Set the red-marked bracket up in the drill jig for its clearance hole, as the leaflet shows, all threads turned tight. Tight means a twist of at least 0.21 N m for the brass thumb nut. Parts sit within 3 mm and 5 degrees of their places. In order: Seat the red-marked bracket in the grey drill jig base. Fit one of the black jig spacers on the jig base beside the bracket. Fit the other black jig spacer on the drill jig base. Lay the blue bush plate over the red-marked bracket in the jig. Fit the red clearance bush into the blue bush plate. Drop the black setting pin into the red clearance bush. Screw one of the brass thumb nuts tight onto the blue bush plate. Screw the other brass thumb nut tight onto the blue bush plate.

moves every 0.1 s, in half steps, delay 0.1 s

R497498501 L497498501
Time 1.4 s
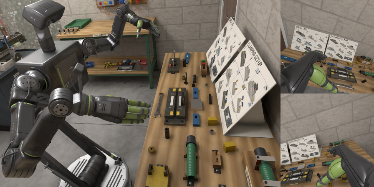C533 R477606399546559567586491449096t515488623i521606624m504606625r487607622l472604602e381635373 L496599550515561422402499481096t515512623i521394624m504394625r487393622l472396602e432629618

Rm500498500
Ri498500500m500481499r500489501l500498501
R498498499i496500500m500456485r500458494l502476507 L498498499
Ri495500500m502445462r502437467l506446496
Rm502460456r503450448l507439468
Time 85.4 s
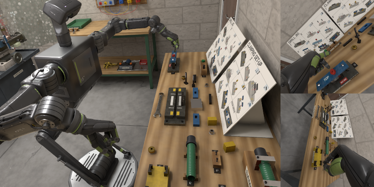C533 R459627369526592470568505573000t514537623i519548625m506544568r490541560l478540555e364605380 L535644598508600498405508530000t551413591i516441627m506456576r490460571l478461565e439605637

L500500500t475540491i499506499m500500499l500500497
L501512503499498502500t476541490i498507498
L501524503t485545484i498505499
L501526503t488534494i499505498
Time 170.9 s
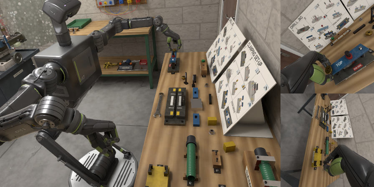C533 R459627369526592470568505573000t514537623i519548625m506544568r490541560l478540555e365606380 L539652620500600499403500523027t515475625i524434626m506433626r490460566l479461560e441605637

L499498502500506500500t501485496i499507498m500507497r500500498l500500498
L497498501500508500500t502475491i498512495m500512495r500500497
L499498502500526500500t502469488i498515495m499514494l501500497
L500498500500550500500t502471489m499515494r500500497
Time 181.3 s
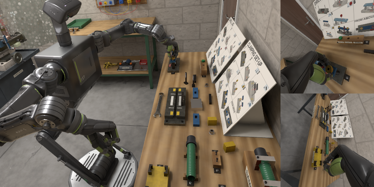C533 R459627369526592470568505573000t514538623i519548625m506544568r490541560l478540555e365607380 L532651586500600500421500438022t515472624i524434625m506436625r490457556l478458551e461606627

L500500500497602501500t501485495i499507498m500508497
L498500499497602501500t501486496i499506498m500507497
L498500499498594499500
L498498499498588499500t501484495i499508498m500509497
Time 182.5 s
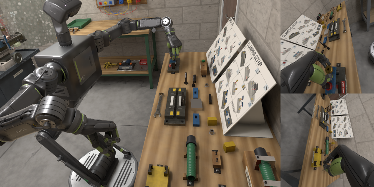C533 R459627369526592470568505573000t514537623i519548625m506544568r490541560l478540555e365606380 L533651586499600500462500593026t515474624i524432625m506434625r490457556l478458551e456606630

L494498501501410498500i500501500
L497496501501412498500
L500498500500416500500
L501498498498416499500
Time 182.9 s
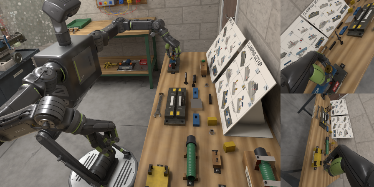C533 R458627369526592469568505573000t514537623i519548625m506544568r490541560l478540555e364606380 L532651586499600500414500551027t515474624i524432625m506432625r490457556l478458551e447605635

L500498500500414500500i500501500
L499498502501408498500
L500498500501402498500t500498501i499502501m501503500r500503507l501502507
L500498500501398498500t500497500i499501500m501502499r500503510l501503508
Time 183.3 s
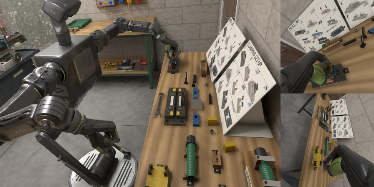C533 R459627369526592469568505573000t514537623i519548625m506544568r490541560l478540555e365606380 L532651586500600499401500488027t515474624i524432625m506432625r490457556l478458551e448605634

Re500502500 L500498500500400500500t501489498i499505499m500506498r500502506l501502505e573504459
L500498500500464500500t502482494i499508497m499509496r500499499l500500499
L499498502500550500500t502480493i499510497m499510496r500500497l501500497
L498498503499594502500t503478493i499510498m500511497r500500497
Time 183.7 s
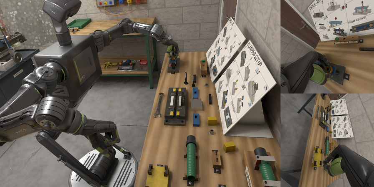C533 R459627369526592470568505573000t514537623i519548625m506544568r490541560l478540555e365606380 L533651585500600499414500449022t515472624i524435625m506435624r490459562l479461557e459606629

L498498503500602500500i499510498r500500497l501499498
L499498502498598499500t500480493i498511497l500500498
L500498500497590501500m500510496r500499497l500500498
L500498500497586501500t499485495i498509497m500508496l500500498
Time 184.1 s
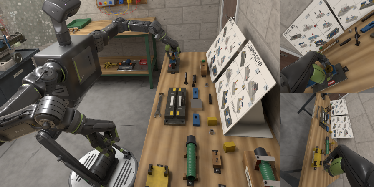C533 R459627369526592469568505573000t514537623i519548625m506544568r490541560l478540555e365606380 L532651586499600500402500519021t516470624i524434625m506435625r490459559l479460554e447604635

L500498500498584499500t499486496i499507498m500508497l500499498
L500496500498584499500t500485496r499499498
L498496499498588499500t500491498i499504499m500504499r500499499
L498498499498594499500t500499500i500501500m500501500r500500501l500501501
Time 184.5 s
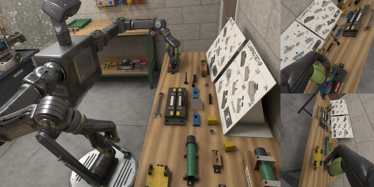C533 R459627369526592469568505573000t514537623i519548625m506544568r490541560l478540555e365606380 L533651586499600500432500573022t516471624i524434625m506435625r490458556l479460552e448605634

L498496499498574499500t500502500i500498500m500498500
L498498499500500500500i500497500m500497500
L497498501502434501500
L494496501501412498500i500499500m500499500
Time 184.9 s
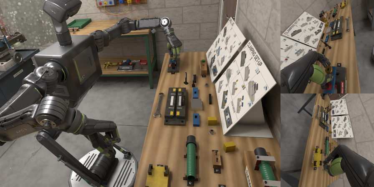C533 R459627369526592470568505573000t514537623i519548625m506544568r490541560l478540555e365606380 L533652586499600500451499587027t516474624i524432625m506432625r490458558l478461553e455606631

L497496501501412498500
L500498500500416500500e476502511
Re501500498 L501500498500416500500
L500498500501414498500
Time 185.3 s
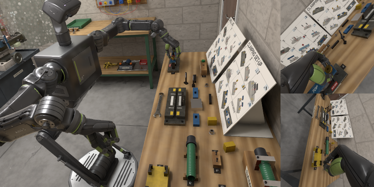C533 R459627369526592470568505573000t514537623i519548625m506544568r490541560l478540555e365607380 L532651586499600500409499541027t516474624i524431625m506431625r490458558l478461553e446605635

L500496500501410498500
L500500500501404498500t499500500m501501500r500501502l501500502
L500498500501398498500t500498500r500501508l501500507
L500498500500394500500t500490498i499504499m500505499r500501506l501500505
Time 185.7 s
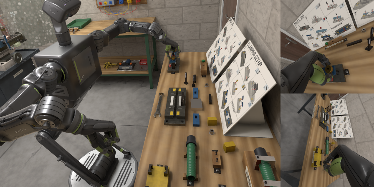C533 R459627369526592470568505573000t514537623i519548625m506544568r490541560l478540555e365606380 L532651586500600500404500474027t515474624i524431625m506432625r490459559l479461554e450605633

Re500502500 L500498500500448500500t501482495i499509498m499509497r500500501l500499500e538496477
L500500500500534500500t502479493i499511497m499510496r500500497
L498498503499588502500t504479493
L498498503499602502500t504478493m500509497r500500497l501499498
